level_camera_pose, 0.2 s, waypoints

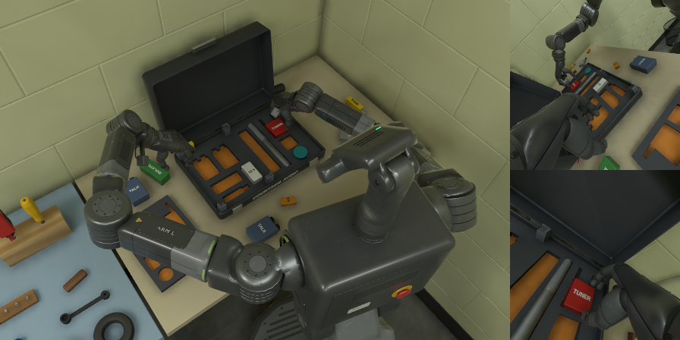R 90 1204 1038, 0 100 0, -51 0 86, 48, tips 15 15 125, 23 77 126, 6 79 126, -10 40 66, -21 39 59. L -227 1117 794, 0 100 0, -94 0 -35, 44, tips 15 -17 125, 24 -76 125, 6 -76 125, -10 -40 66, -22 -40 59. Base. Camera 1268, 0 82 57, 100 0 0
R523801509500600500449500586048t500500500i500500500m500500500r500500500l500500500 L443779448500600500406500465044t500500500i500500500m500500500r500500500l500500500 B500500500

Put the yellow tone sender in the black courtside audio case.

R535801515500600500474500597044t500502500i500499500m500497500l500500499 Ll500500499
